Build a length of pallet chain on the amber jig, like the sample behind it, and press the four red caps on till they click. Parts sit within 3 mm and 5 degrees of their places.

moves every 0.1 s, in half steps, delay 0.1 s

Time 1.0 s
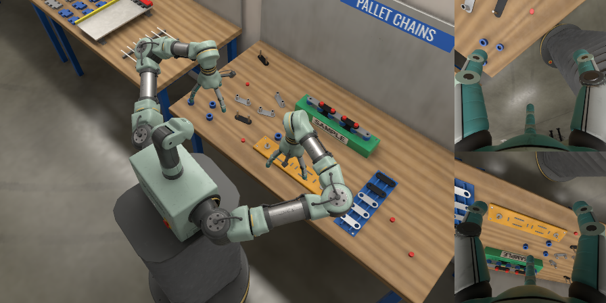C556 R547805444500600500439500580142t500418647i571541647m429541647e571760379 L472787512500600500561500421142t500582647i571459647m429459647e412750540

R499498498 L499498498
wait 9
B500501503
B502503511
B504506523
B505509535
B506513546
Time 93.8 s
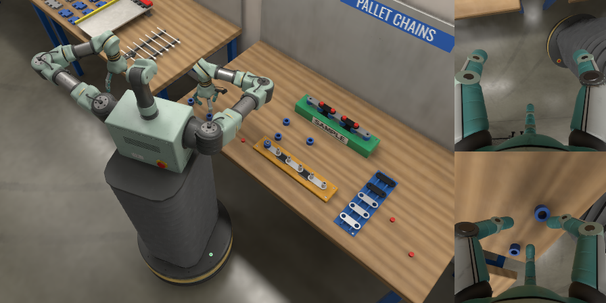C556 R460851560500600499430500429060t500462640i533519639m467519639e522794527 L363821572500600500593500464142t500582647i571459647m429459647e298770546

R405520574
R416520565
R440520547
R464520529
R486512513
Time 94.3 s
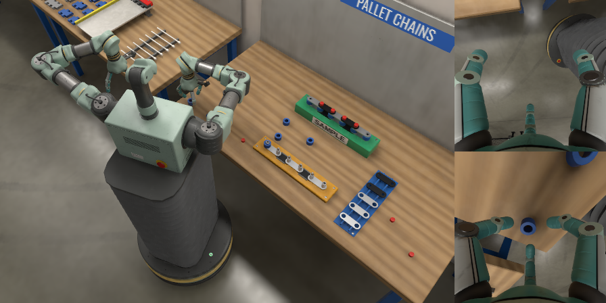C556 R440856576500600499430500429060t500462640i533519639m467519639e499795538 L363821572500600500593500464142t500582647i571459647m429459647e299770546

hold
hold
hold
hold
hold
hold
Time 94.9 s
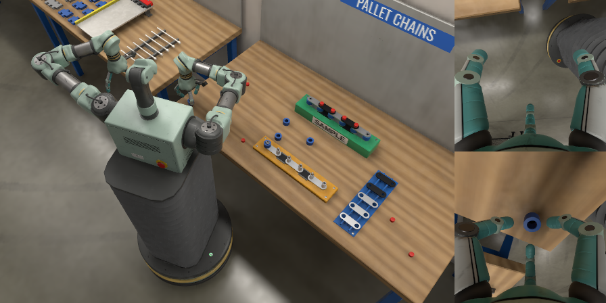C556 R438858578500600500430500429060t500462640i533519639m467519639e497797538 L363821572500600500593500464142t500582647i571459647m429459647e299770546

R503498497
hold
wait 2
R502506494t500502498i496498495m504498495
R502516492t500506494i496498494m504497494
R503530490i496498494m504497494
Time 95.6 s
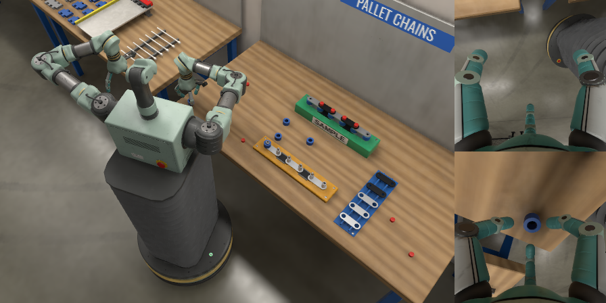C556 R438858577500600500430500429056t500463639i531518637m469518637e497797538 L363821572500600500593500464142t500582647i571459647m429459647e299770546

R502538492i496498497m504498497
R504536495i496497499m504498499
R503530497t500500499i496497500m504498500
R501516498t500501499i495497500m505497500
Rt500503499i495498500m505497500
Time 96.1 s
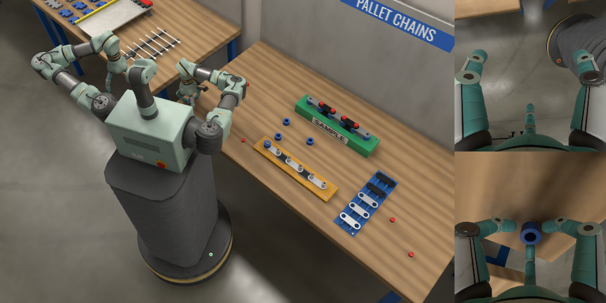C556 R439866577500600500430500429044t500468633i525514633m475514633e497802537 L363821572500600500593500464142t500582647i571459647m429459647e299770546

Rt500504500i495498500m505497500
R501496496t500504500i495497500m505497500
Ri495497500m505497500
Rt500506500i495497500m505497500
R503486497i498499500m501500500
